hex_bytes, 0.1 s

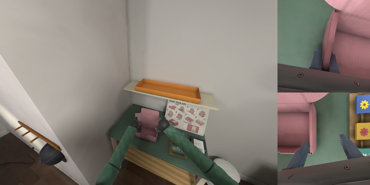R 213 789 596, 8 93 36, 99 -4 -11, 72. L -8 884 714, 16 86 49, 95 0 -31, 9. Base. Camera 909, 0 50 86, 100 0 0

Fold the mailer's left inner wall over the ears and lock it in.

79D8787DB8267CF72B58B800800800800800800FFF800800800
